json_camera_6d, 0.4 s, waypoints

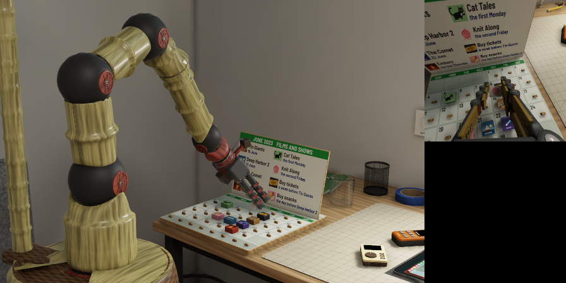R 132 167 2096, 53 64 56, 58 20 -79, 29. Base. Camera 785, -1 -97 -26
{"arm": {"position": [0.132, 0.167, 2.096], "rotation": [0.618, -0.741, 0.262, 0.580, 0.205, -0.788], "gripper": 0.029}, "base": [0.000, 0.000, 0.000]}

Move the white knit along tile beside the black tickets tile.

{"arm": {"position": [0.182, 0.184, 2.072], "rotation": [0.544, -0.765, 0.344, 0.696, 0.183, -0.694], "gripper": 0.020}, "base": [0.000, 0.000, 0.000]}
